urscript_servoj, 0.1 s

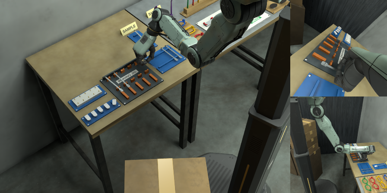R joints 24 22 73 34 -96 -91, 579 -109 33, -2 -6 -100, 34 94 -6, 0, tips 22 47 128, 25 64 130, 8 53 78, -13 51 70. Torso joints 741. Base. Camera -288 944 1324, 43 -50 -75, -80 -60 -5
servoj([0.4249, 0.3756, 1.2655, 0.5848, -1.6711, -1.5922])
rq_move(255)
set_thumb([0.022, 0.047, 0.128])
set_index([0.025, 0.064, 0.130])
set_middle([0.008, 0.053, 0.078])
set_ring([-0.013, 0.051, 0.070])
set_torso([0.741])
set_base([0.000, 0.000, 0.0000])

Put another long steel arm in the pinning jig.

servoj([0.3372, 0.3619, 1.2843, 0.5905, -1.6247, -1.5167])
set_thumb([0.023, 0.049, 0.127])
set_index([0.025, 0.062, 0.130])
set_ring([-0.013, 0.050, 0.069])
